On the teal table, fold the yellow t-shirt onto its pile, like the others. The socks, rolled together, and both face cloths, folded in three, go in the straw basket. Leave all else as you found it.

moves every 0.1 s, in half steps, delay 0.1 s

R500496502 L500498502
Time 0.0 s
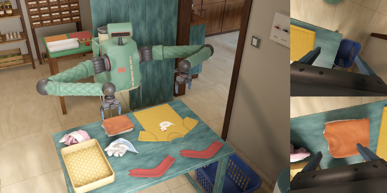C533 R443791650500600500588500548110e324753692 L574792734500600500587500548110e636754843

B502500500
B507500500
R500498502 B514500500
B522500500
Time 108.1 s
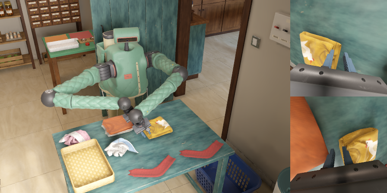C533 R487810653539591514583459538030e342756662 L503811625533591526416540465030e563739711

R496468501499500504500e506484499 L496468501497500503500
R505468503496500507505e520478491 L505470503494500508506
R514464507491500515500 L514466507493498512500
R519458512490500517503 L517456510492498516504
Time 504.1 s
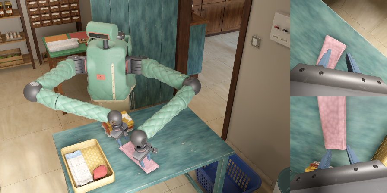C533 R466801597516598512441519421046e337716619 L501801551516598512441519421047e573723642

R501496506489470505500 L501496506491470506500e504512501
R501498506486468503500 L503496503492468508500
R502498508486468503500 L505496503494466510500
R502498508484466504500e520494497 L505496505496464509500
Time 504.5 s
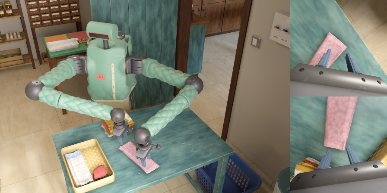C533 R467800598511599507457512410046e340715619 L502801552510599509457512411047e576723644

R502498510484464504500 L505498505497464511500e507512504
R503496512484464504500 L506498507498464511500
R502498510484464504500 L508496506500464510500
R502498510484466504500 L503498505502466508500
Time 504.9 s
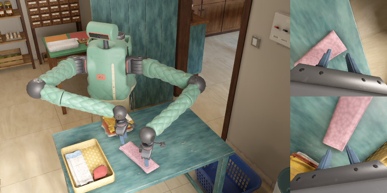C533 R467800599508600499482500402046e342712619 L504801552500600508481508402047e580725648

R502500510486466501500 L505500505503466505500
R502498508490468500500 L505498505503466503500
R500500508492468500500 L505498505505466503500e497508497
R502500510492468500500 L503500505506468501500
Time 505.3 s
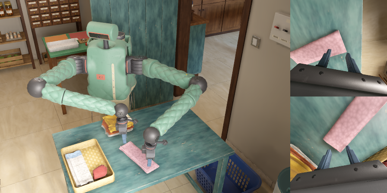C533 R468801601508599491509490401046e343710619 L505801553493599509509510401047e583726650

R502502510492468502500 L505500505506468501500
R502504508492470502500 L505504505506470501500
R502506508492470502500e507508496 L505506505506470499500
R500506510492470502500e505508497 L503506505506470499500
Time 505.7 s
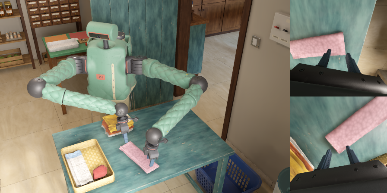C533 R469802602509599487529485405046e343711619 L506802554490599512528514405047e584727651

R502506510492470500500e505512497 L503504503506470499500
R502510510494470499500 L505508505508470498500
R502510508494472501500 L505508505508472498500
R499508506496476501500 L503508503506476499500e489504490
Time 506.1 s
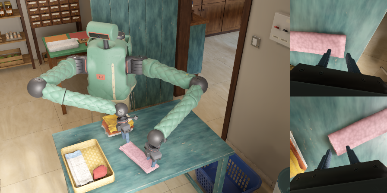C533 R470804604512598484549481415046e343711619 L508804554489598514549518415047e584728651

R499504506496482501500 L503506503504482499500e486506485
R499502504498490500500
hold
R499498502 L499496502500500500500
